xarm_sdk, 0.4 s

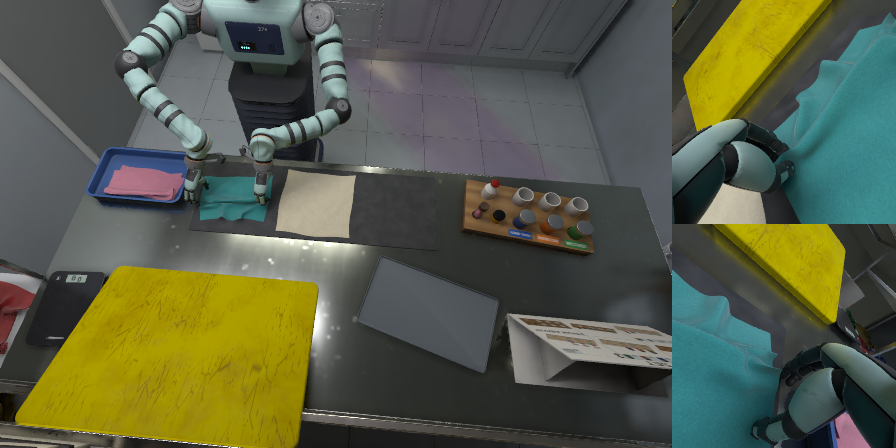R 625 -142 21, -1 0 -100, 93 -38 -1, 51, tips 13 7 105, 17 71 105, 4 72 105. L 617 78 20, -1 0 -100, -100 0 1, 0, tips 15 -46 99, 19 -55 105, 4 -52 103. Base. Camera 1202 367 1055, -44 -2 -90, -9 100 1
right.set_servo_cartesian([624.8, -141.7, 20.6, -179.6, 0.0, 67.7])
right.set_gripper_position(543)
right.move_thumb(13.4, 7.3, 105.2)
right.move_index(17.1, 71.2, 105.2)
right.move_middle(3.5, 71.5, 105.5)
left.set_servo_cartesian([617.0, 77.6, 19.6, 179.7, 0.1, -90.0])
left.set_gripper_position(0)
left.move_thumb(14.6, -45.5, 99.5)
left.move_index(18.9, -55.1, 105.0)
left.move_middle(3.8, -51.8, 103.0)
base.move(0.0, 0.0, 0.0)

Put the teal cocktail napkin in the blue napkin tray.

right.set_servo_cartesian([628.0, -143.3, 30.1, -179.5, 0.1, 69.2])
right.set_gripper_position(540)
right.move_thumb(12.4, 7.3, 104.2)
right.move_index(18.3, 71.4, 105.2)
right.move_middle(3.1, 71.5, 105.4)
left.set_servo_cartesian([616.8, 77.5, 19.7, 179.7, 0.1, -90.0])
left.move_thumb(16.7, -62.9, 88.4)
left.move_index(16.9, -34.4, 96.6)
left.move_middle(3.3, -47.7, 101.2)
